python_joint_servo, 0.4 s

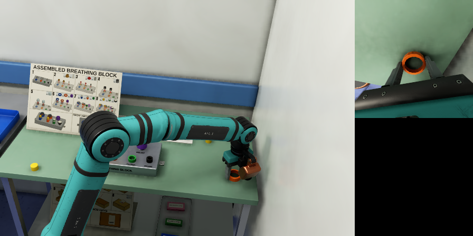R joints 70 18 92 0 69 95, 321 -716 816, 0 0 -100, 26 -97 0, 55. Base. Camera -713 -251 1845, 80 -17 -57, -16 -98 5
arm.servo_j([1.223, 0.317, 1.609, 0.003, 1.211, 1.655])
arm.gripper.move(0.055)
base.move(0.000, 0.000, 0.000)

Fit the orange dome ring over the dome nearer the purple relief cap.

arm.servo_j([1.186, 0.253, 1.627, 0.002, 1.259, 1.524])
arm.gripper.move(0.050)
